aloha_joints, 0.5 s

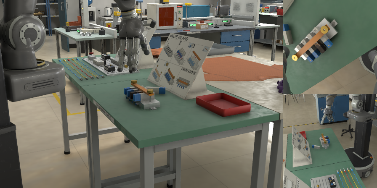R joints 0 10 -3 125 -8 35 143, 538 -23 1027, 25 -1 -97, -88 -42 -22, 152, tips 0 -90 176, 30 122 160, 0 87 179, -30 122 160. Torso joints 785. Camera -409 -1048 1289, 65 70 -29, 73 -69 -1
[0.000, 0.169, -0.053, 2.189, -0.141, 0.617, 2.493, 1.00, 0.000, -0.090, 0.176, 0.030, 0.122, 0.160, 0.000, 0.087, 0.179, -0.030, 0.122, 0.160, 0.785]

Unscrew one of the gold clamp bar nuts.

[-0.042, 0.270, -0.100, 2.116, -0.120, 0.654, 2.724, 0.76, 0.000, -0.072, 0.176, 0.030, 0.125, 0.157, 0.000, 0.064, 0.178, -0.030, 0.125, 0.157, 0.785]
